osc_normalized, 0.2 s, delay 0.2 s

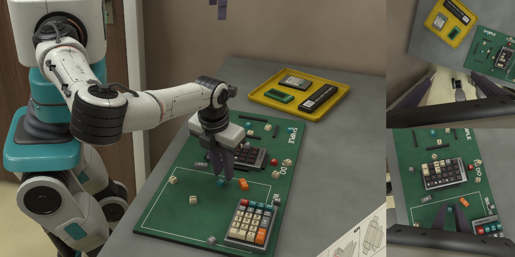R 409 -304 847, 19 18 -97, 66 -75 0, 24. L 480 180 1100, 0 0 -100, 0 -100 0, 128. Base. Camera 182 -1251 1580, 13 84 -53, 99 -15 1

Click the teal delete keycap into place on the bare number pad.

[0.002, 0.001, -0.035, 0.000, 0.000, 0.000, 0.88, 0.000, 0.000, 0.000, 0.000, 0.000, 0.000, -1.00, 0.000, 0.000, 0.000]
